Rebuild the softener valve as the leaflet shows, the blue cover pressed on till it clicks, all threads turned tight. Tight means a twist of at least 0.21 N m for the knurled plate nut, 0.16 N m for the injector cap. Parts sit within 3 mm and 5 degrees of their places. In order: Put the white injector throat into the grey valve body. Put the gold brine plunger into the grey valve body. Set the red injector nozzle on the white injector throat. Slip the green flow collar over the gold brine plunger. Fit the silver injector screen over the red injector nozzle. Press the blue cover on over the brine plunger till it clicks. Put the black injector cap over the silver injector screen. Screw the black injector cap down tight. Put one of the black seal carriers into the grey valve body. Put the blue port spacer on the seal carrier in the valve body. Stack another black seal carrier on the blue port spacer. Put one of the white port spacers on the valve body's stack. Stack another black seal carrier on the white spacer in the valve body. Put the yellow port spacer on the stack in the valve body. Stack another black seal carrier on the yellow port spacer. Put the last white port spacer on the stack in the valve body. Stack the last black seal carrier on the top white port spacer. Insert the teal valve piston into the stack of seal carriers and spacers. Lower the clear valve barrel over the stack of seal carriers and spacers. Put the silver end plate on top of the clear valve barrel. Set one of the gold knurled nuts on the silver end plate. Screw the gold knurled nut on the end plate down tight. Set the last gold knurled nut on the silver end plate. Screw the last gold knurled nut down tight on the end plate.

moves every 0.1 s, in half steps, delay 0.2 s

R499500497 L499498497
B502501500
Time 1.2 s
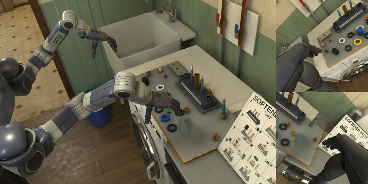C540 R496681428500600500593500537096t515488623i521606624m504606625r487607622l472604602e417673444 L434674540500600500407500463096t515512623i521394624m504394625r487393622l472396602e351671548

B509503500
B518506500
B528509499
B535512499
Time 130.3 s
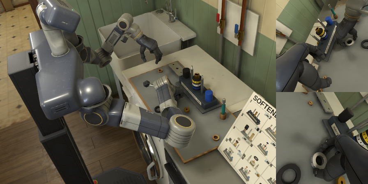C540 R511741508500600500548500588039t515518624i524573626m507573625r491541564l479539558e509682406 L490697547500600500405500533052t515487624i524420626m506420626r490460566l479461560e419703578

R500408500m500496499l500500498 L482488540500468500500e470480518
R510404503r500501497l500500498 L484490535500466500500e472476519
R523408507 L484492530502468501500e479482514
R547424518r500501497l500501498 L486496527502478501500e483494507
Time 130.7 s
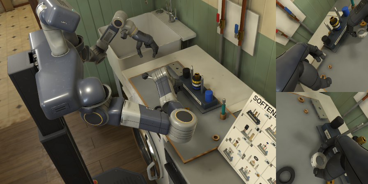C540 R511726508500600500548500588039t514518625i524573626m506573625r490540561l479540555e512674406 L486694556500600499400500508052t515487624i524420626m506420626r490460566l479461560e412699582

R568442526 L487502525500488500500
R581458531 L493504514500494500500
R585466531r500501499l500501498e507482539
R585470531e506482541
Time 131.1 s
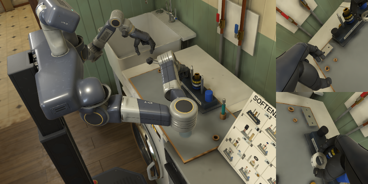C540 R521710511500600500548500588039t514518625i524573626m506573625r490541558l478541552e514665410 L483694563500600500401500490052t515487624i524420626m506420626r490460566l479461560e407697584

R580476528e504490545
R559496521r500501499e501502532
R537514512
R518512505
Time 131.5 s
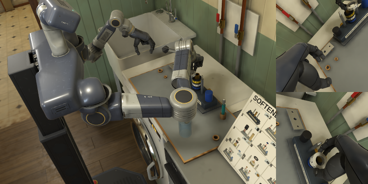C540 R540704519500600499548501588039t514518625i524573626m506573625r490542557l478542551e515661419 L483694564500600500401500489052t515487624i524420626m506420626r490460566l479461560e407697584

R504502500
hold
hold
hold
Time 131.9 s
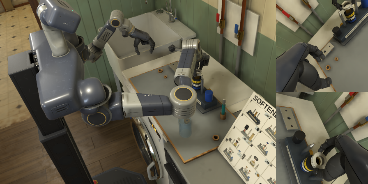C540 R545706521500600500548500588039t514518625i524573626m506573625r490543556l478542551e515663422 L483694564500600500401500489052t515487624i524420626m506420626r490460566l479461560e407697584

hold
hold
R498498495
L499498497
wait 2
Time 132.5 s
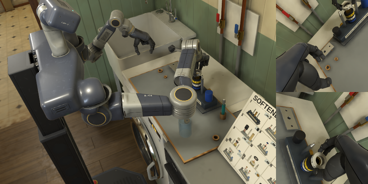C540 R545706521500600500548500588039t514518625i524573626m506573625r490543556l478542551e515663421 L483694564500600500401500489052t515487624i524420626m506420626r490460566l479461560e407697584

R499502502501500503500
R501506503
R499508502
R498510499502500501500
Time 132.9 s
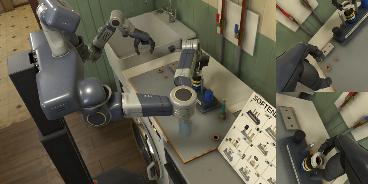C540 R545706521500600500548500588039t514518625i524573626m506573625r490543556l478542551e515663421 L483694563500600500401500489052t515487624i524420626m506420626r490460566l479461560e407697584

R499512497
R499512497
hold
hold
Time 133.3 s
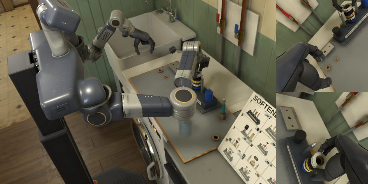C540 R545708521498600501548500588039t514518625i524573626m506573625r490543556l478542551e515665422 L483694564500600500401500489052t515487624i524420626m506420626r490460566l479461560e407697584

hold
R497508496 L500512478500510500500
R497516496t501507499i500495499m500498500 L505526455500520500500
R499512497t500502500i500498500m500499500 L509536439500528500500
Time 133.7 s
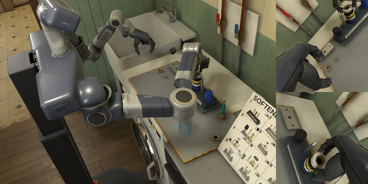C540 R545709521498600501548500588039t514518625i524573626m506573625r490543556l478542551e515665422 L483694564500600500401500489052t515487624i524420626m506420626r490460566l479461560e407697584

R499504497t500499500i500501500m500501500 L510542429501532498500
Rt500498500i500502500m500502500 L510544424501536498500e506528476
R498496499t500497500i500504500m500504500 L508544423500536500500e507522477
R498478499t500496500i500505500m500505500 L508546423500536500500e512522477
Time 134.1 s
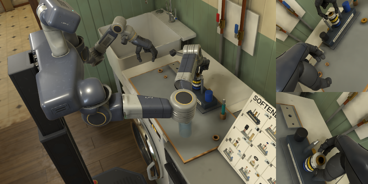C540 R545712521499600501548500588041t514517625i524573626m506573625r490543556l478542551e515667421 L485702552500600500400500508052t515487624i524420626m506420626r490460566l479461560e408703580

R498458495t501506500i500493500m500495500r500498510l501497509 L510546424500536500500e514524478
R507444479500502500500t501514500i500493500m500488500 L510546424498534499500e515522479
R518444457498504499500i500492499 L510546424498534499500e515520479
R528470433498506499500t500506499i499494499m500494499 L510544424500536500500
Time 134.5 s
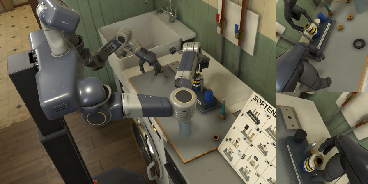C540 R545708521498600501548500588046t514515625i524576626m506577625r490542558l478541552e515664421 L487712536500600501406500535052t515487624i524420626m506420626r490460566l479461560e411708575

R536498417500508500500t500501499e494502438 L510544424500536500500
R540514410500510500500t500505498i499495499m500498499r500500499l500501499 L510546424500534500500
R540514410501510498500t500501500i500501500m500500501r500499500l500501500 L509544426500534500500
R539514412500510500500t500504500i500499500m500498500r500500499l500500499 L507542434498536499500
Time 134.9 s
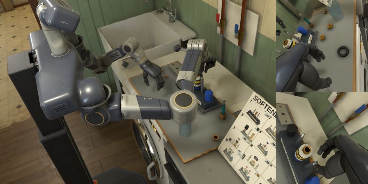C540 R551701508499600500552500585023t515527624i523566625m506565625r490541566l479539559e514662412 L490722519500600500419500559052t515487624i524420626m506420626r490460566l479461560e415712571

R539514412498510499500t500505499i500498500m500497499r500500497l500500497e483508446 L505540442498534499500
R538512414498510499500t500499500i500499500m500501500r500500501l500500501 L505536455499522497500
R536512417500508500500t500498501m500502501 L503530468501510498500
R527518435500506500500r500500502l500500502 L499518484500504500500
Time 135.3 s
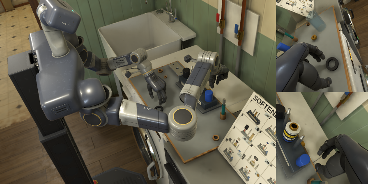C540 R560704489500600500559500581017t515531624i523564625m506563625r490540564l479539558e511665398 L492732505499600500437499578052t515487624i524420626m506420626r490460566l479461560e421713567

R517518459
R507512481498502499500
L497498501
hold
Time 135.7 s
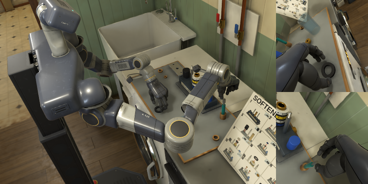C540 R566708475500600500562500578020t515529624i523564625m506565626r490540566l478539560e507668390 L493736500500600500441499581052t515487624i524420626m506420626r490460566l479461560e423714565

hold
hold
hold
R496498503
L498498504
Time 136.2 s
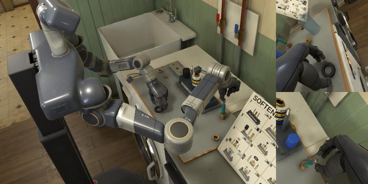C540 R567709474500600500563500578020t515529625i523564625m506565626r490540566l478539559e507669390 L493736500500600500441500581052t515487624i524420626m506420626r490460566l479461560e423715565

hold
R497498501
hold
hold
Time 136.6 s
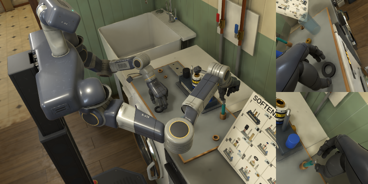C540 R567709474500600500563500578020t515529625i523564625m506565626r490540566l478539559e507669390 L493736501500600500441500581052t515487624i524420626m506420626r490460566l479461560e422714566

L498514499
L496526498
L496524500
L497516501
L497510501498500499500
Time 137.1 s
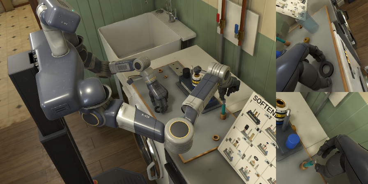C540 R567709474500600500563500578020t515529625i523564625m506565626r490540566l478539559e507669390 L492740500500600500441500581052t515487624i524420626m506420626r490460566l479461560e421716565

hold
Li500500499
Lt500496500i500505499m500505500
Lt500495500
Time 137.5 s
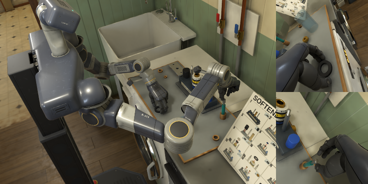C540 R567709474500600500563500578020t515529625i523564625m506565626r490540566l478539559e507669390 L492741501500600499441501581051t515487624i524421626m506420625r490460566l479461560e419717564

Li500505500
Lt500495500i500504501m500506500
Li500504501m500506500
Lt500495500i500505500
Lt500495500i500507500m500506500
